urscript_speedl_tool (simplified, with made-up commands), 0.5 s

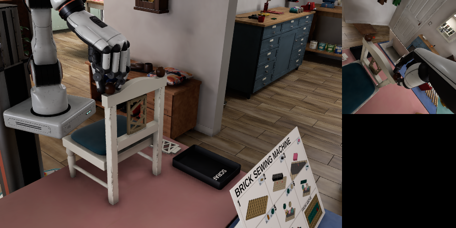R -150 314 815, 0 100 -1, 97 0 -25, 0, tips 4 52 177, 37 84 178, 10 63 98, -14 58 88, -31 58 79. Base. Camera 1460, 2 44 90, 100 -5 0

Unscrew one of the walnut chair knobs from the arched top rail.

speedl(in_tool([0.000, 0.000, 0.000, 0.00, 0.00, 0.00]), a=5)
rq_move(236)
set_thumb([-0.001, -0.043, 0.004])
set_index([-0.001, 0.041, 0.007])
set_middle([0.000, 0.000, 0.000])
set_ring([0.000, 0.000, 0.000])
set_little([0.000, 0.000, 0.000])
set_base([0.000, 0.000, 0.000])
